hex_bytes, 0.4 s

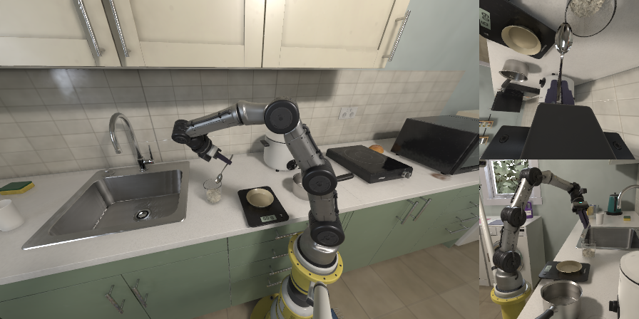R -50 326 581, 51 70 50, -70 0 71, 7. Camera 524, 0 48 88, 100 0 0

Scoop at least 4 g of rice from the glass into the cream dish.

8419838787E56EA7F2FFF
